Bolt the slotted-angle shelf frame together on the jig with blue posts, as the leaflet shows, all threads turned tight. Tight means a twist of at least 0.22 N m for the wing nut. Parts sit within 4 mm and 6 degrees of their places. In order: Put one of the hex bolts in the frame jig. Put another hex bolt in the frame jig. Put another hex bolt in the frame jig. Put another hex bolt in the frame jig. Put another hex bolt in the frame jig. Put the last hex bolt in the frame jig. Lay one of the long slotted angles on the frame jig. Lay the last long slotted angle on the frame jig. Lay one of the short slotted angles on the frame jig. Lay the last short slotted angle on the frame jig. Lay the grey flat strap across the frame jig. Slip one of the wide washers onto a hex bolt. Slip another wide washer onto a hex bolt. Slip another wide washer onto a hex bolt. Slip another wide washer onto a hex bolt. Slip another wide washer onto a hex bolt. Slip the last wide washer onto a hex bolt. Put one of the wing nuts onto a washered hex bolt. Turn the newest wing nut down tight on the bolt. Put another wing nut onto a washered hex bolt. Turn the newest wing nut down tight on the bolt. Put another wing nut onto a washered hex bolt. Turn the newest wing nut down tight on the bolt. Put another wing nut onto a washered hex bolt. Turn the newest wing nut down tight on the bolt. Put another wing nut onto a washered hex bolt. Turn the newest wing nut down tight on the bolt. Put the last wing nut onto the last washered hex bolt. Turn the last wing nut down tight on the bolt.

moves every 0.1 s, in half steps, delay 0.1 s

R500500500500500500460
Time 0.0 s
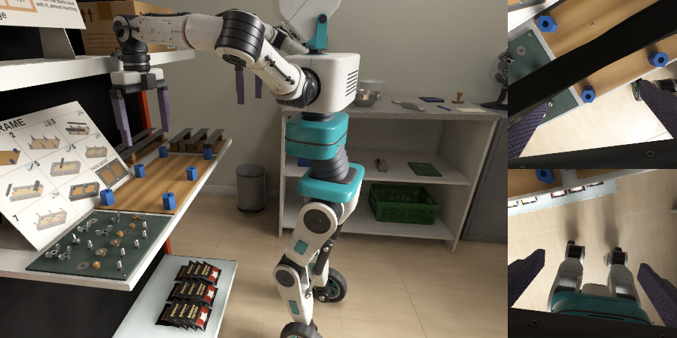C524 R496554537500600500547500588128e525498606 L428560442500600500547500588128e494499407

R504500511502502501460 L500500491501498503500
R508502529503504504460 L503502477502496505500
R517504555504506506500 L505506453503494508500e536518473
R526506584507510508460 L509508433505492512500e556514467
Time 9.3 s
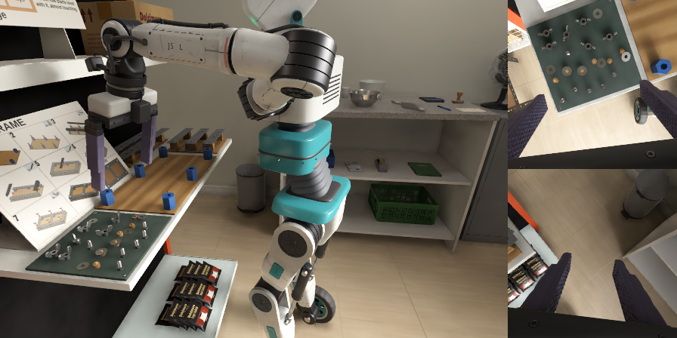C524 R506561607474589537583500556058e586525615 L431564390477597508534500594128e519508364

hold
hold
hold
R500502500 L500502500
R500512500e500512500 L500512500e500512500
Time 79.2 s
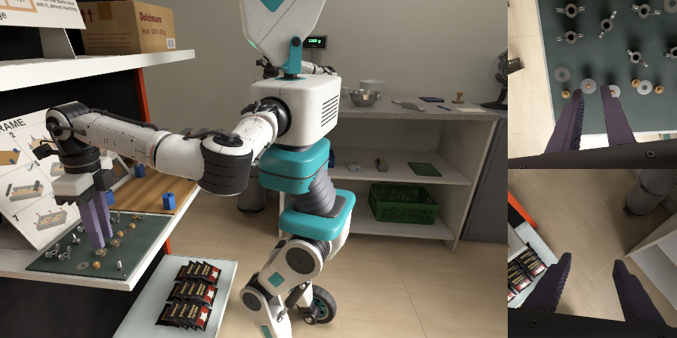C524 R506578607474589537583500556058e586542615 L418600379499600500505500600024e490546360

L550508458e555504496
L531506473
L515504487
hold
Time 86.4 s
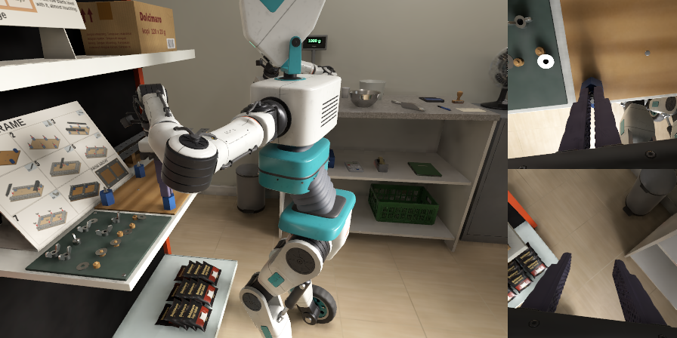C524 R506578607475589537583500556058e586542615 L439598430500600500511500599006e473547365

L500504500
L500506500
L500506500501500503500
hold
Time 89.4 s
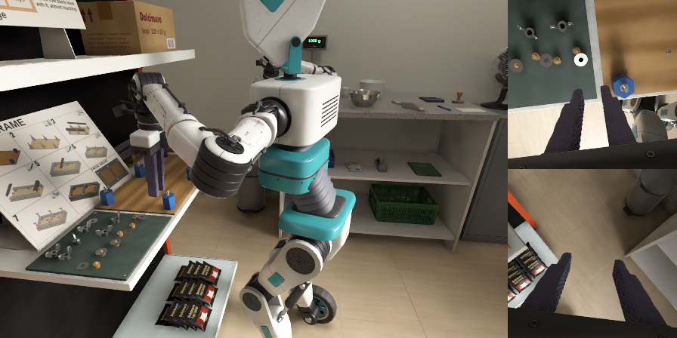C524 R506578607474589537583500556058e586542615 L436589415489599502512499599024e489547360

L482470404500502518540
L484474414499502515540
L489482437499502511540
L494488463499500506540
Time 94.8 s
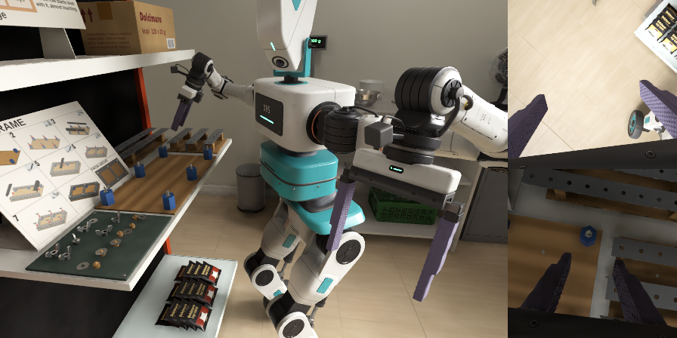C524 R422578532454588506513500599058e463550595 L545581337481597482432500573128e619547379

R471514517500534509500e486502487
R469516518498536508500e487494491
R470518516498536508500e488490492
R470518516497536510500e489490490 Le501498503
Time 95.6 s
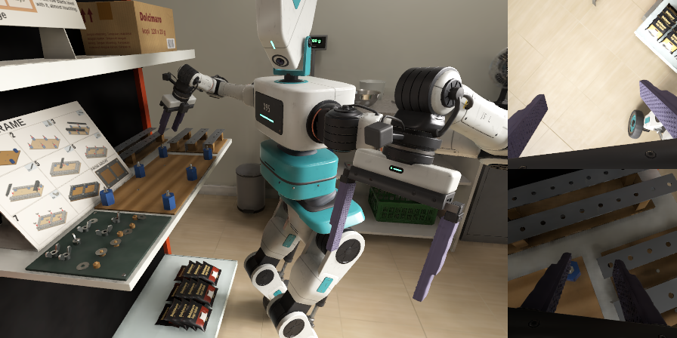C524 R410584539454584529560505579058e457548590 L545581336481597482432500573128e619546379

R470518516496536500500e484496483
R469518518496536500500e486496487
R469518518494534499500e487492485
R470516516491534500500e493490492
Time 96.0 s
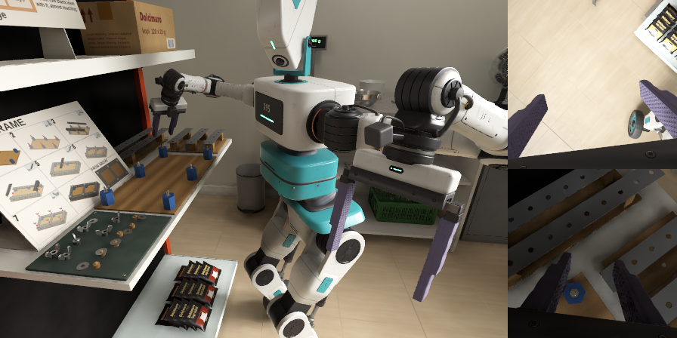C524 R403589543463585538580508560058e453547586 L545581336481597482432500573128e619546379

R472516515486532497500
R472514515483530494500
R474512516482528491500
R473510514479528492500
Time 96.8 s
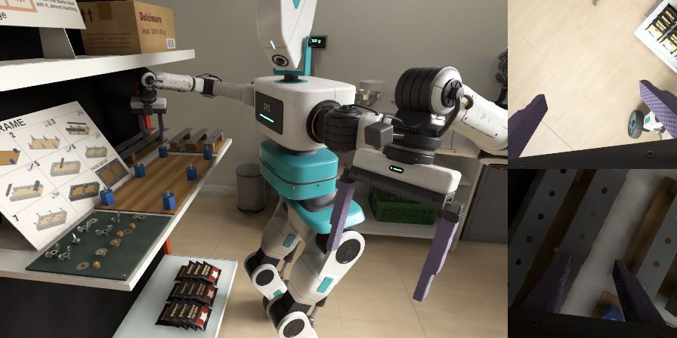C524 R391593550490596527599506515058e450546583 L545581336481597482432500573128e619546379

R475506514480528495500
R475504514482528496500
R481502511487522496500
R488502507492514498500
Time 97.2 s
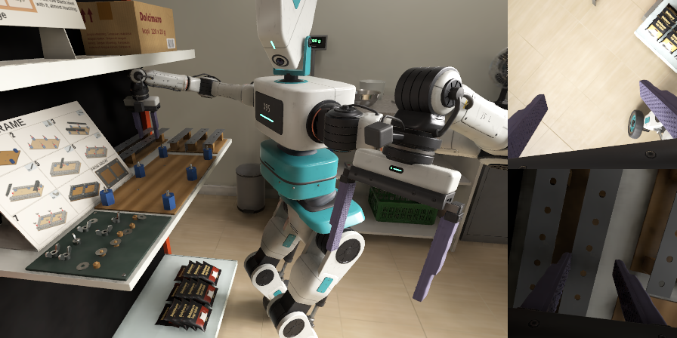C524 R386595553500599514600501492058e449546581 L545581337481597482432500573128e619546379

hold
R497500501
hold
R500500500500500500500
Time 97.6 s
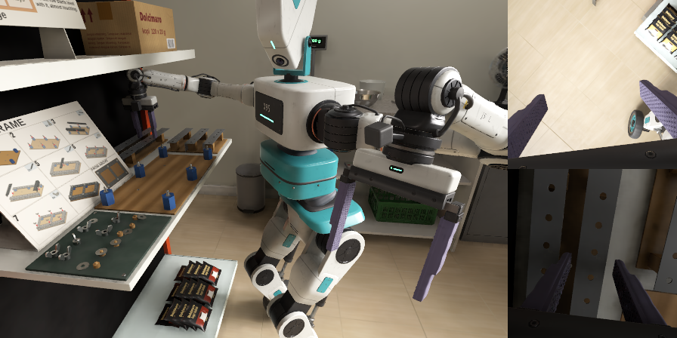C524 R384595554501599510599500486058e448547580 L545581336481597482432500573128e619546379

R500502500500500500497
R500506500
R499514502
R499524502
R499532502
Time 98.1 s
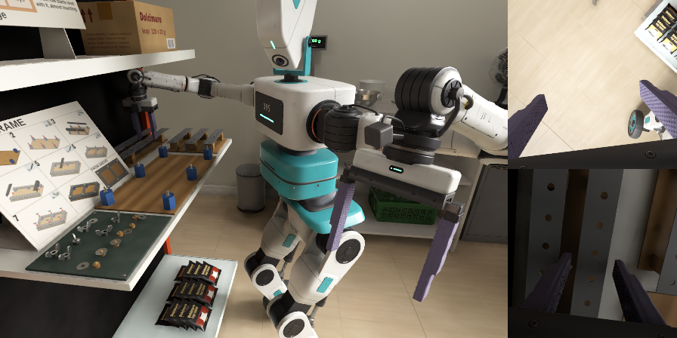C524 R384597554501599510599500486055e448547580 L545581336481597482432500573128e619546379

R499534502
R499530502
R500522500
R500512500
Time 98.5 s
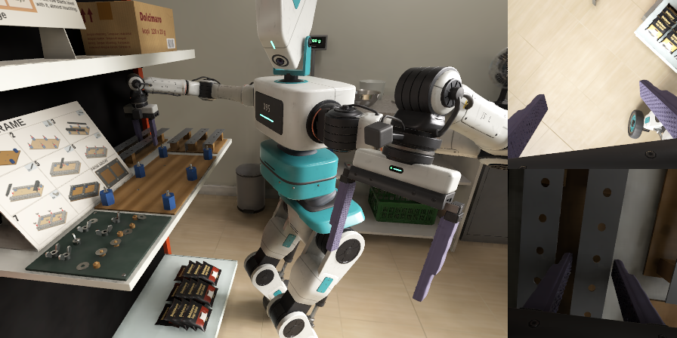C524 R384604555501599510599500486055e449549581 L545581336481597482432500573128e619546379

hold
R500502500
R500500500500500500460
R500500500500500500460
R500500500500500500460
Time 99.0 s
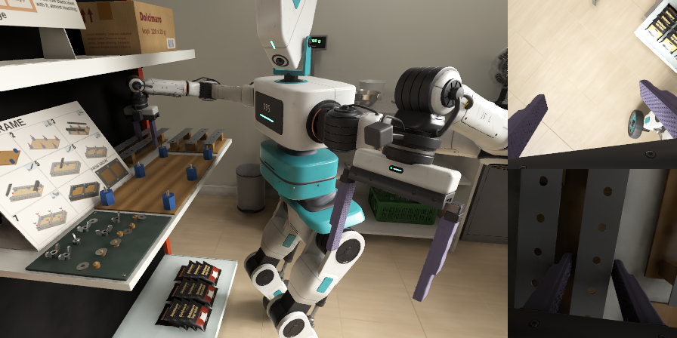C524 R384605555501599510599500486055e449550581 L545581336481597482432500573128e619546379

hold
R500500500500500500460
R500500500500500500490
R500496500500500500490
R500482500500500500490
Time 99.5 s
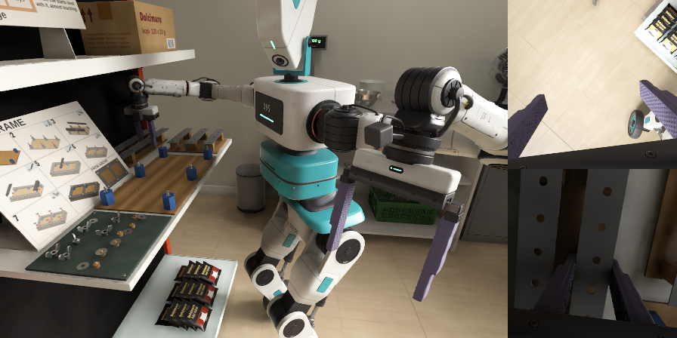C524 R384605555501599510599500486042e449550581 L545581336481597482432500573128e619546379

R500462500
R501444498
R501440498499500502500
R503458499499500506500
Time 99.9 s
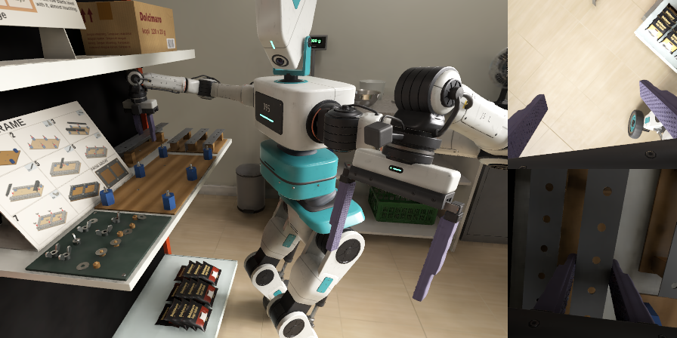C524 R384597555502599510599500486042e448548580 L545581336481597482432500573128e619546379

R507480499500500513500
R513490502504500524500
R518490500504500533500
R521490499504500538500
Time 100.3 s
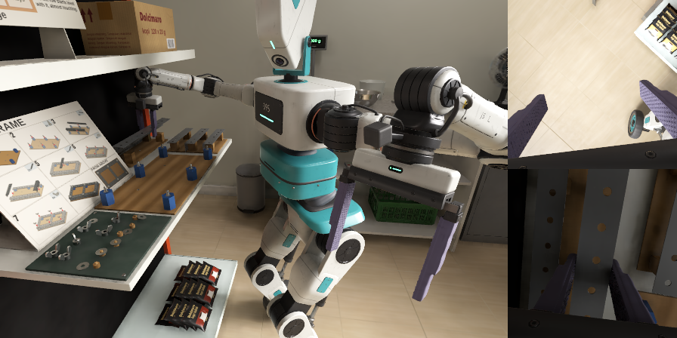C524 R385593555488598513598514486042e452547585 L545581337481597482432500573128e619546379

R523488498505500536500
R524488496503498535500
R527488495503498535500
R539488493504496533500
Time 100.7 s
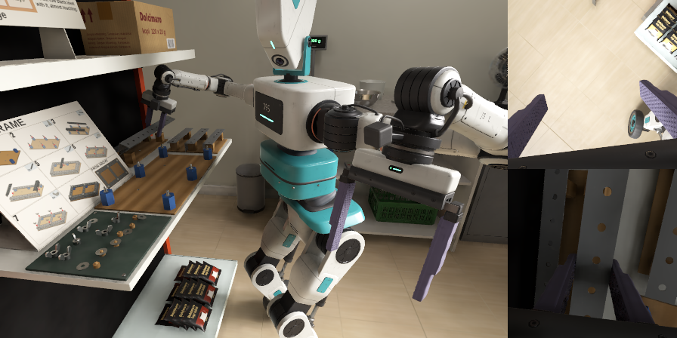C524 R390591554461591516590541487042e464548596 L545581336481597482432500573128e619546379

R550490489502490528500
R552494485501480516500
R548496484499472506500
R540498482499466502500
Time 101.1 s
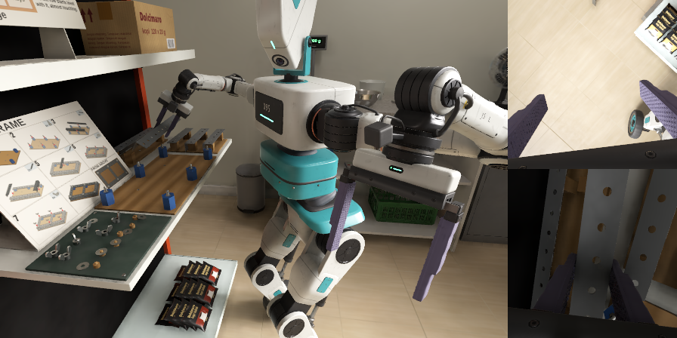C524 R401589552444582512583556497042e478549604 L545581337481597482432500573128e619546379

R533498483500464500500
R529498481501464498500
R528498478499464497500e540506513
R528498478499462497500e535508511
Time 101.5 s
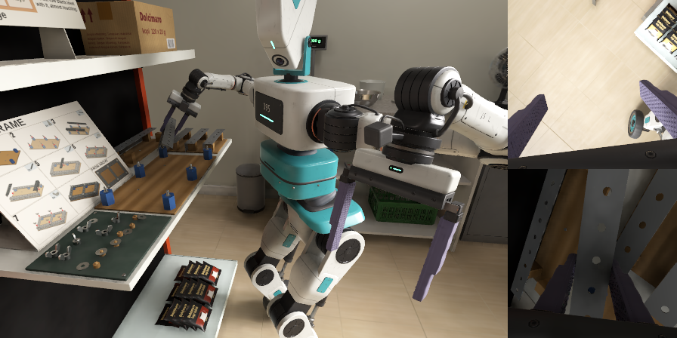C524 R408589548443582496580556521042e489548609 L545581337481597482432500573128e619546379

R528498478502464496500e530508508
R527498477503466495500
R525498477504466493500
R524498478506466492500
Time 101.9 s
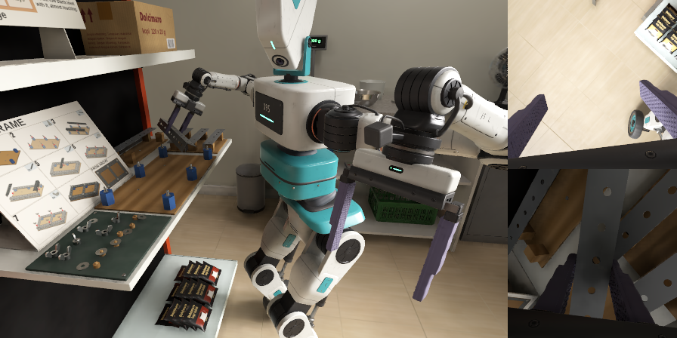C524 R414589543450585482573553543042e495550610 L545581337481597482432500573128e619546379

R525500477507466490500
R524500474507466490500
R523500476509466491500
R521500475509466491500
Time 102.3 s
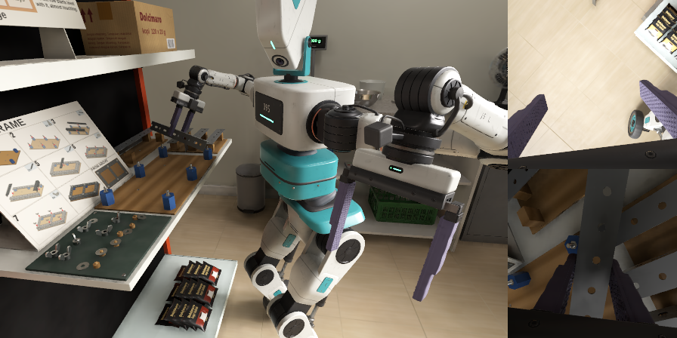C524 R419590538462589475562545564042e493549610 L545581336481597482432500573128e619546379

R522500473509464491500
R520498472510466494500
R520498472512466495500
R519498471512466495500
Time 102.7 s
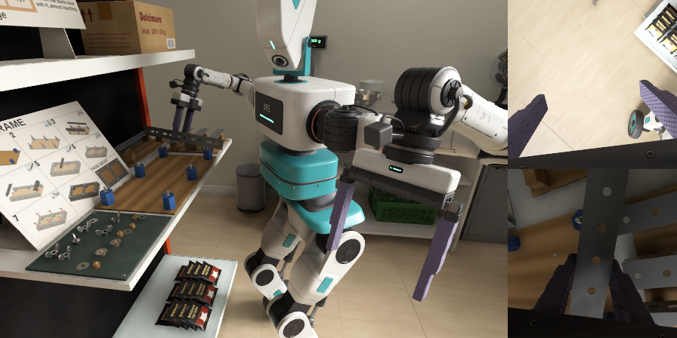C524 R423590532474593474544536582042e485549608 L545581337481597482432500573128e619546379

R517500470512466495500
R517500470512466495500
R517498470511466496500
R515498469510466498500
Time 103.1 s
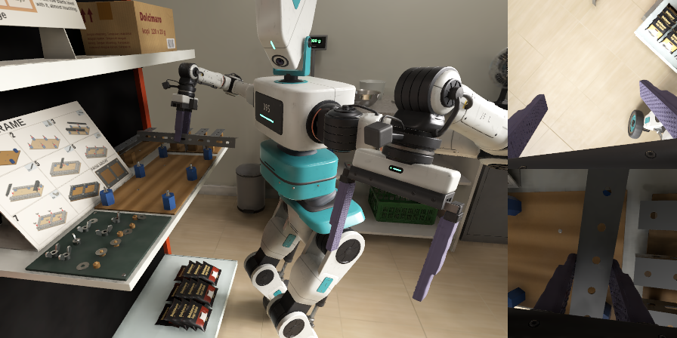C524 R427590525484596477522526594042e475548603 L545581337481597482432500573128e619546379

R513498469512466499500
R511498468512466499500e454490466
R511498468512466499500e455486465
R511498468513466502500
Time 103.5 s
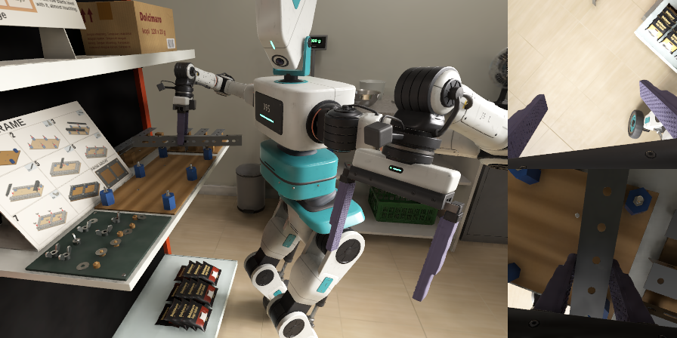C524 R430591518490598483496517598042e465547597 L545581336481597482432500573128e619546379

R511498465513466502500
R509498464513464502500
R507498463512464504500
R507498463509466504500
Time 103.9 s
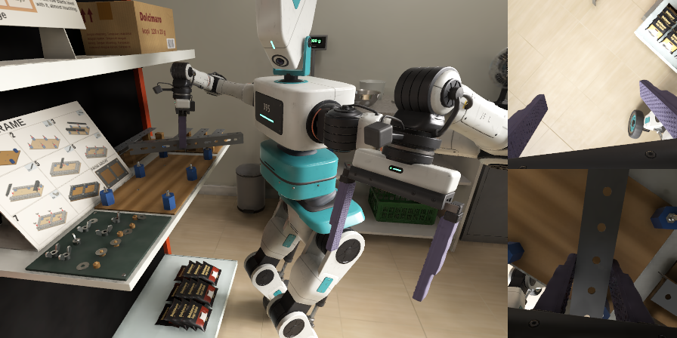C524 R432591511492599490469507595042e455545588 L545581336481597482432500573128e619546379

R505498462507466504500
R504498460506464501500
R505498458504464500500
R505496458502464501500
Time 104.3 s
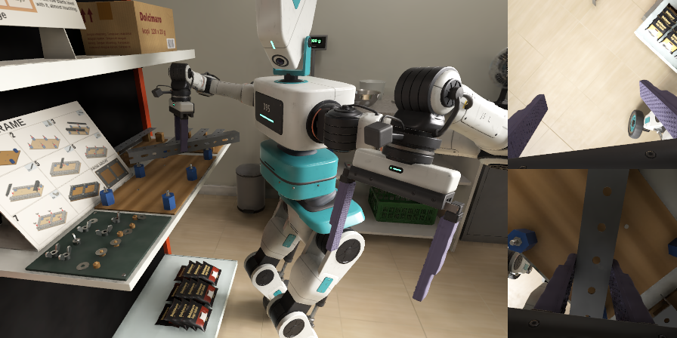C524 R433591502492600494444501583042e447544579 L545581336481597482432500573128e619546379

R503496457499464502500
R502498454498462499500
R501498453498462499500
R501496453500464500500e481496462
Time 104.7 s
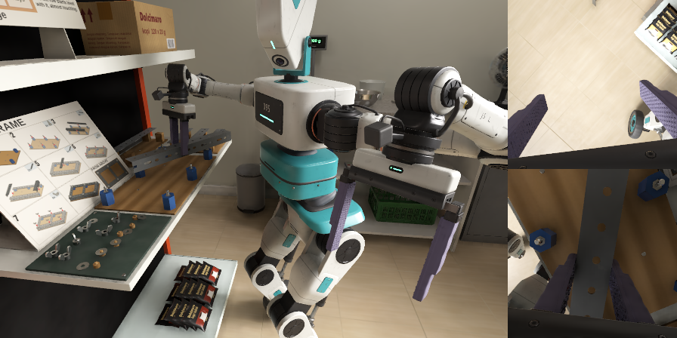C524 R433591492494600492423501564042e442544571 L545581337481597482432500573128e619546379

R501496453500464500500e483492463
R499498453500464500500
R497498452500464500500
R496498454500464500500
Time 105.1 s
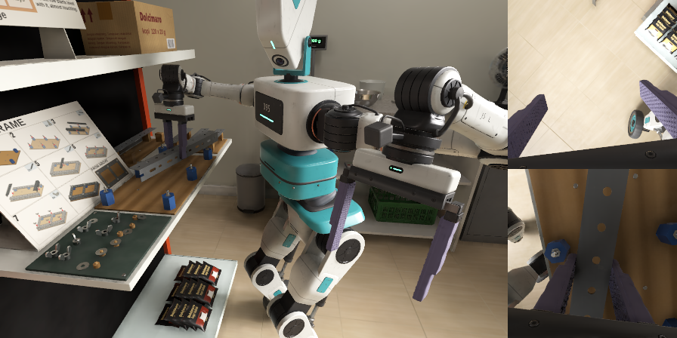C524 R433591482496600491408500539042e438543562 L545581336481597482432500573128e619546379

R495496455499464502500
R495496464499472502500
R498498477500482500500
R501498489
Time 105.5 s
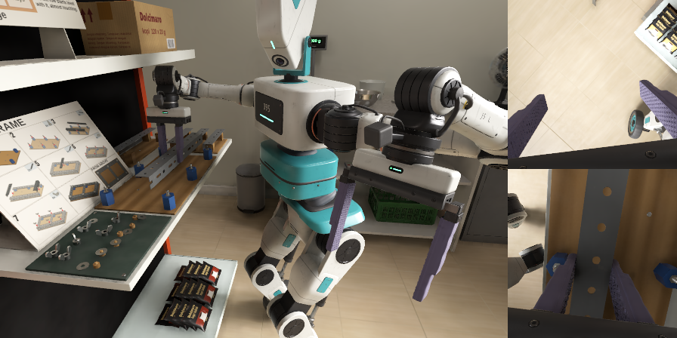C524 R432591473498599490401500516042e436544553 L545581336481597482432500573128e619546379

hold
R500496500500500500500
hold
hold
R513498500
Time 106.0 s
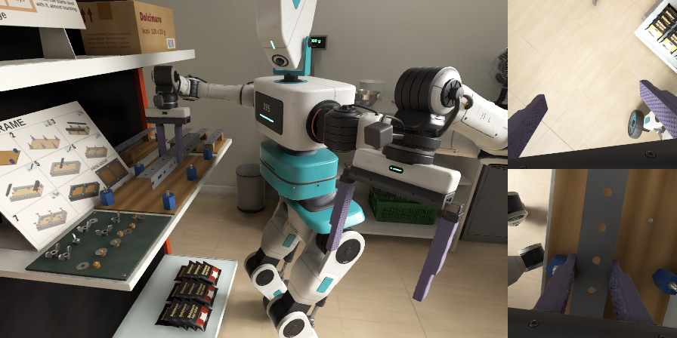C524 R432591473498599490401500514042e435544552 L545581336481597482432500573128e619546379

R530498497
R552500494
R566502492501500498500
R555514493
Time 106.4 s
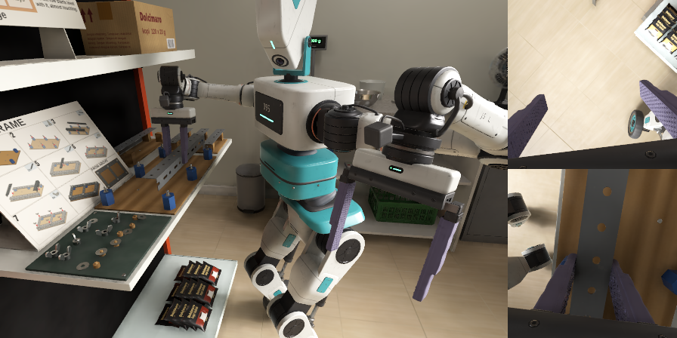C524 R438591472498599490401500515042e435544551 L545581336481597482432500573128e619546379

R533528496501498498500
R513536500
R502534501
R497524501501500498500
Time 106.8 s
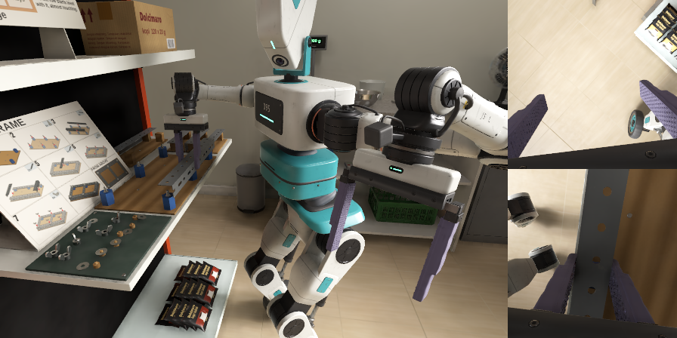C524 R446597471499599490401500514042e435546550 L545581336481597482432500573128e619546379

R497512501
R497502501
hold
hold
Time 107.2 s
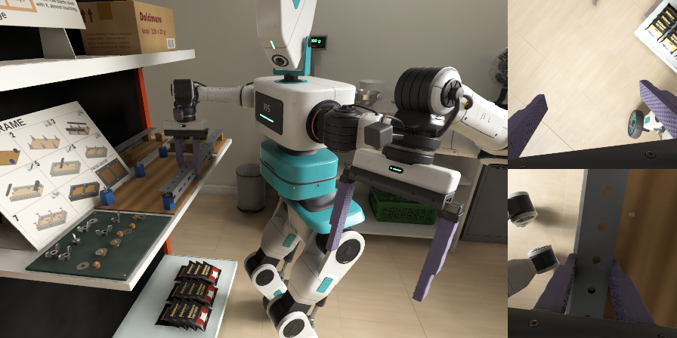C524 R446601471499599490401501514042e435548550 L545581336481597482432500573128e619546379

R500498500
R500500500
R500502500
R502504501
R502506501
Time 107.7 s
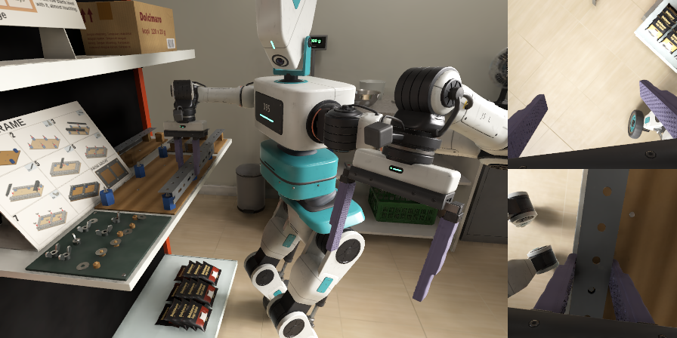C524 R446601471499599490401501514042e435549550 L545581336481597482432500573128e619546379

R500508500e500498504
R500508500
R500508500
R502508501
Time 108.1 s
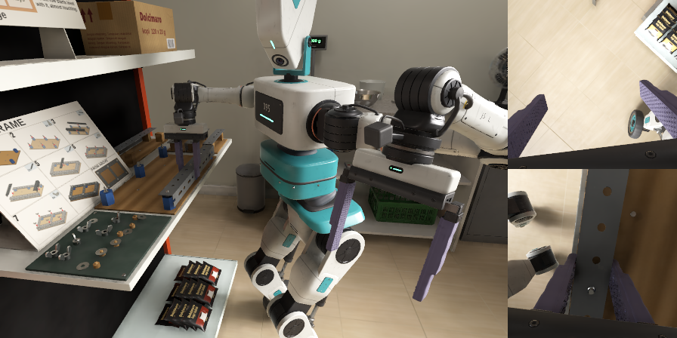C524 R446603471499599490401501514042e435549551 L545581336481597482432500573128e619546379

R502508501
R500508500
R500506500
hold
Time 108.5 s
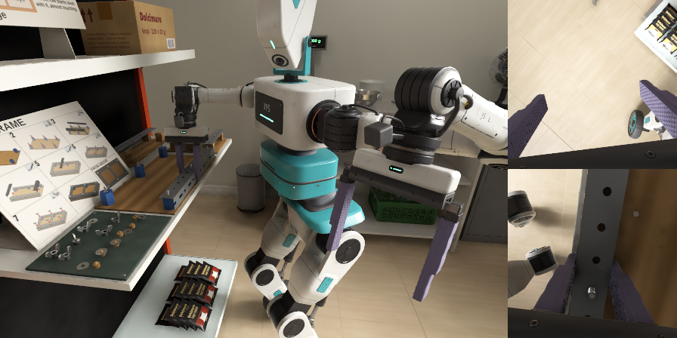C524 R446606471499599490401501514042e435550551 L545581337481597482432500573128e619546379

hold
R500498500
hold
hold
hold
R500500500500500500514
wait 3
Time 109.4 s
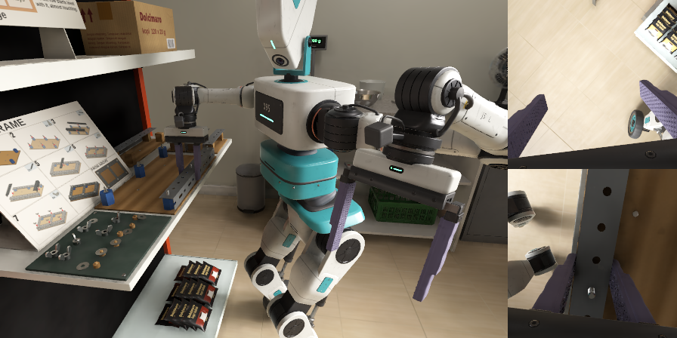C524 R446606471499599490401500514054e435550551 L545581336481597482432500573128e619546379

R500494500
R502476501
R502458501
R500450500
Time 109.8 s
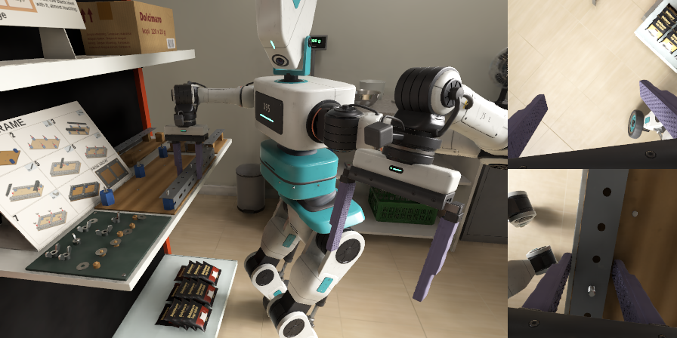C524 R446603471499599490401501514056e435549551 L545581336481597482432500573128e619546379

R498454504500502500500
R495472511501508503500
R490486520500516504503
R483490530501526507500
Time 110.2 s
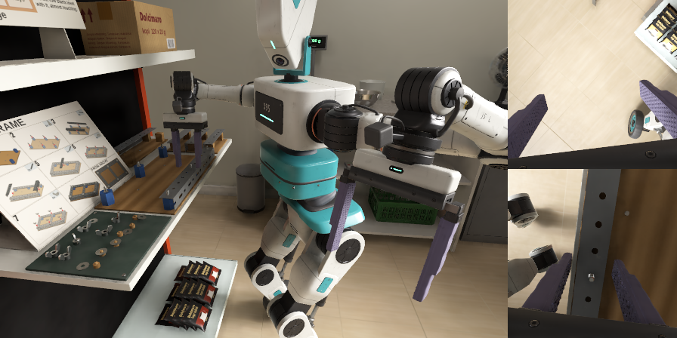C524 R445594472498599490401500517056e435545551 L545581336481597482432500573128e619546379

R479490539500534509500
R477492542500536509500
R477494542500536509500
R477498542498536508500
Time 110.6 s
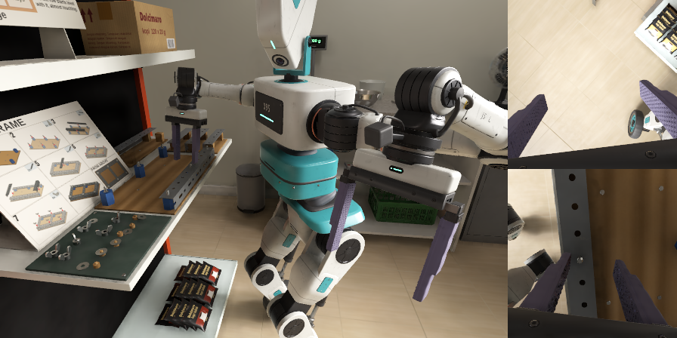C524 R441592480490599491408494539059e437543558 L545581336481597482432500573128e619546379

R478502540497534510500
R475502541497534510500
R474500539497536510500
R474500539497536510500
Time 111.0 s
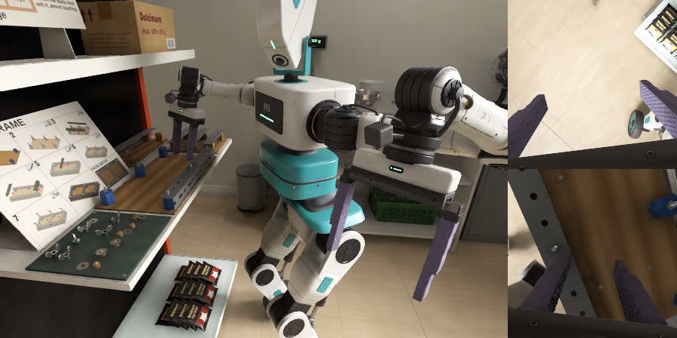C524 R436592489481598493422489562059e440543566 L545581336481597482432500573128e619546379

R474500539495534511500
R473500540495534511500e519498534
R473500540494536508500e520496532
R473500538494536508500
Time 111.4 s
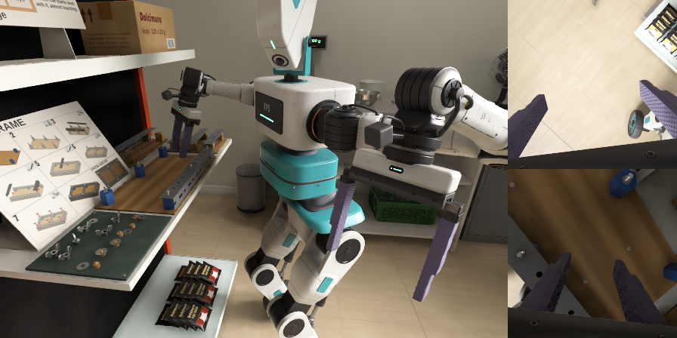C524 R430592497472596496443486581059e444543573 L545581337481597482432500573128e619546379

R473502538493536505500
R473502538492534503500
R471500537492534503500
R471500537492536503500
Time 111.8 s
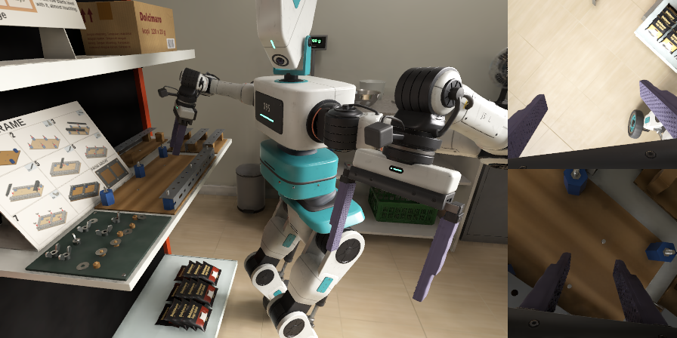C524 R424592506467594499467490594059e448544580 L545581336481597482432500573128e619546379

R470500539490536502500
R471502537490536502500
R469502536491536500500
R467500535491534500500
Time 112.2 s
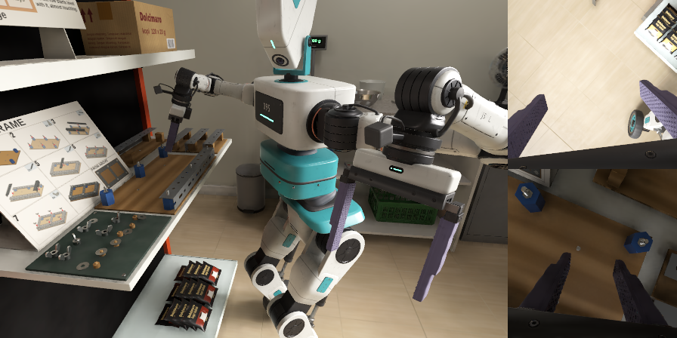C524 R418593514466594501494496600059e452546585 L545581337481597482432500573128e619546380

R467500535492534503500
R468500533492536503500
R468500533490536502500
R467500535490536502500
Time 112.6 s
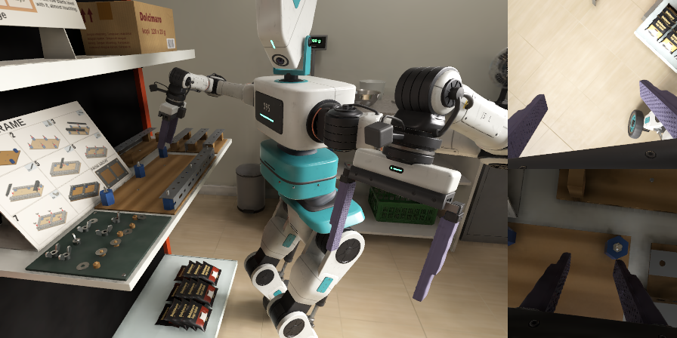C524 R411593522466594504520503598059e455546589 L545581337481597482432500573128e619546380

R465502534492536503500
R466500532493536501500
R466500532491534500500
R464500532490534502500
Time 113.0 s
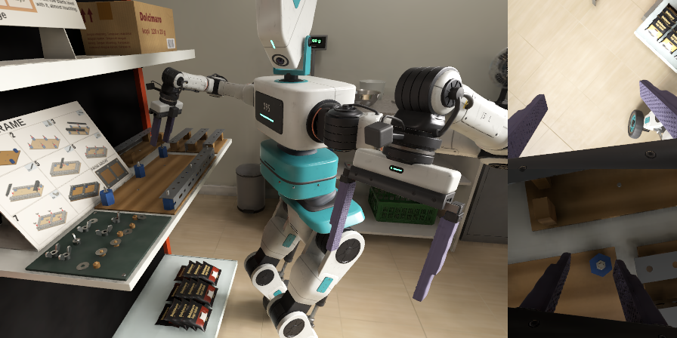C524 R404593529467594507546510588059e457547590 L545581336481597482432500573128e619546380

R464500532492536503500
R464500532491536500500
R464502529491536496500
R464502529492534494500
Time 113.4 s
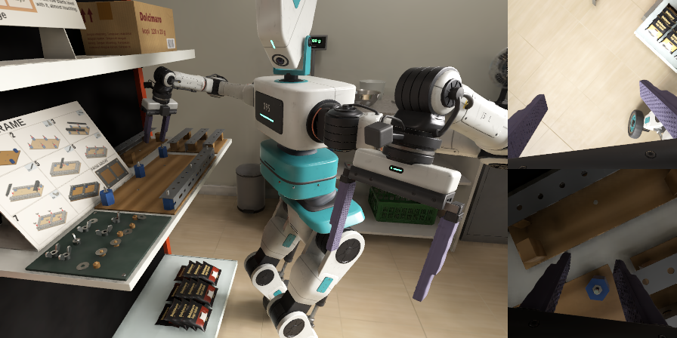C524 R396593536469595509568516572059e457548591 L545581336481597482432500573128e619546380

R464502529492534494500e490492488
R464500529492534494500
R462500528493536492500
R462502528495536493500
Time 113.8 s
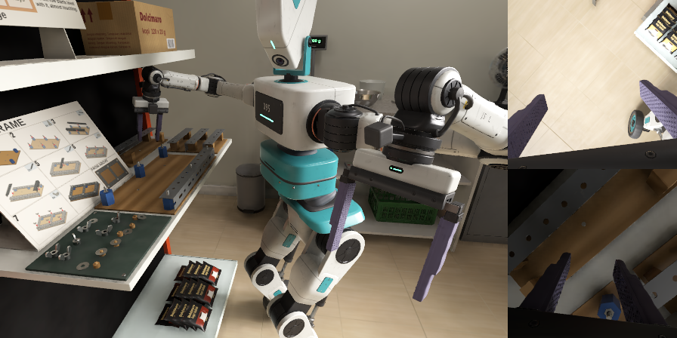C524 R388593543477597510585515550059e454547588 L545581336481596482432500573128e619546379

R463504526495534493500
R463502526495534493500
R460502527497536492500
R460502527497536492500
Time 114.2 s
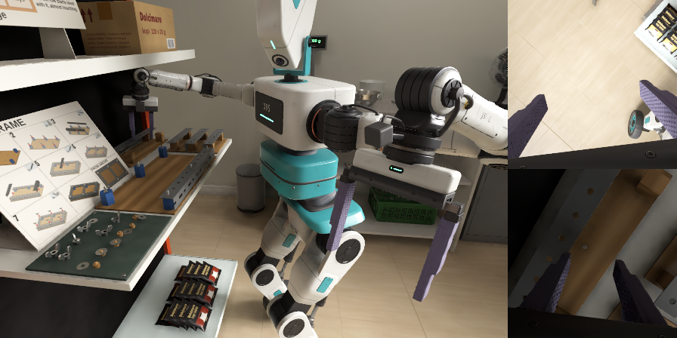C524 R380594549486599510596511525059e449546582 L545581336481597482432500573128e619546379

R461502525497536492500
R458502526498534495500
R462502523498530495500
R474502516500522496500
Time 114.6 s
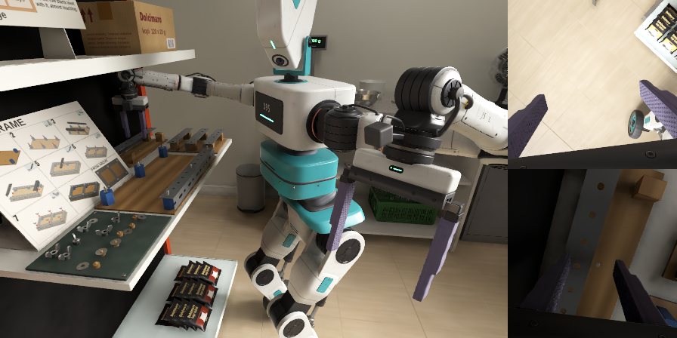C524 R371594554496599510600504498059e443545571 L545581337481597482432500573128e619546379

R484500510501514498500
R493500505
hold
hold
